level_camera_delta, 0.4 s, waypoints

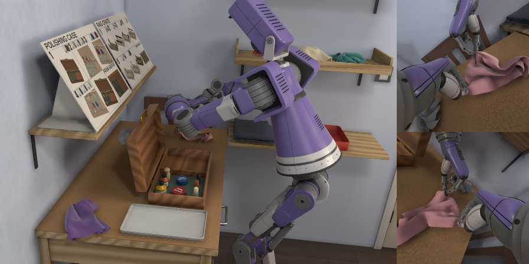R 13 749 1919, -9 100 -2, -98 -9 -16, 0, tips 16 40 123, 18 55 124, 7 45 62, -10 43 56. L -67 766 1820, 0 100 8, 3 8 -100, 0, tips 16 -40 123, 19 -54 124, 6 -45 63, -10 -43 56. Base. Camera 826, 2 39 92, 100 -5 0

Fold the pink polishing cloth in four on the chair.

R500500500500500500500t501515494i502486494m500500500r500500500 L511485483501492500500t502485494i500516493m500501502r500501501 B500500500
